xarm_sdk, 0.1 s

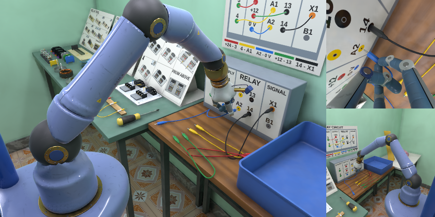R 664 -26 83, 41 -3 -91, -91 7 -41, 12, tips 0 28 101, 7 -1 142, -7 -1 142. Base. Camera -34 -523 582, 53 68 -50, 78 -62 -2
arm.set_servo_cartesian([664.2, -25.7, 82.7, -156.0, -0.2, -94.3])
arm.set_gripper_position(74)
arm.move_thumb(0.0, 28.0, 100.5)
arm.move_index(7.0, -1.0, 141.8)
arm.move_middle(-7.5, -1.2, 141.9)
base.move(0.0, 0.0, 0.0)

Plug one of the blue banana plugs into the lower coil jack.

arm.set_servo_cartesian([665.3, -25.8, 82.5, -156.2, 0.0, -93.7])
arm.set_gripper_position(83)
arm.move_thumb(0.0, 28.1, 100.4)
arm.move_index(-8.7, -3.1, 132.3)
arm.move_middle(8.4, -2.2, 133.0)
